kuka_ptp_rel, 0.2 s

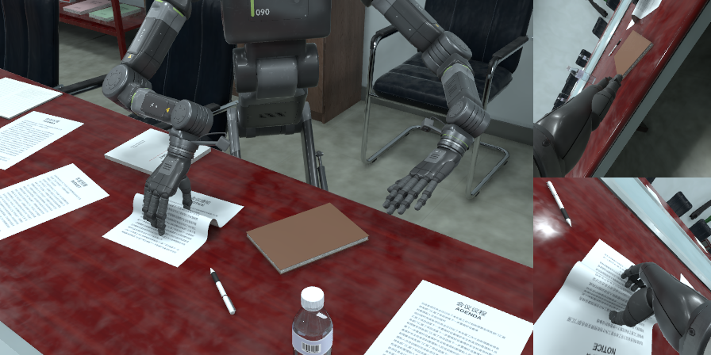R joints 36 35 -42 93 11 -88 76, 528 -295 14, 1 0 -100, 75 -66 0, 66, tips 14 10 124, 22 98 125, 4 83 125, -13 81 121, -29 91 109. L joints 45 38 -43 66 89 -50 -70, 597 245 21, 30 -6 -95, -40 90 -19, 29, tips 56 -104 74, 27 -143 97, 4 -154 102, -18 -145 98, -40 -121 88. Torso joints 288. Camera 1675 -189 796, -85 7 -52, 11 99 -4

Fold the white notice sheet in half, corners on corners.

R: PTP_REL {A1 0.02, A2 -0.01, A3 0.00, A4 -0.07, A5 0.02, A6 0.04, A7 -0.03}
R: GRIP(27.6)
R: SET_thumb({thumb_x -1.2, thumb_y 13.3, thumb_z 0.5})
R: SET_index({index_x 1.0, index_y -13.5, index_z 1.3})
R: SET_middle({middle_x -1.0, middle_y -3.1, middle_z 2.2})
R: SET_ring({ring_x -1.2, ring_y -5.6, ring_z 1.2})
R: SET_little({little_x 0.1, little_y -16.4, little_z 2.9})
L: PTP_REL {A1 0.03, A2 -0.03, A3 -0.02, A4 -0.05, A5 -0.02, A6 -0.01, A7 0.00}
L: GRIP(29.2)
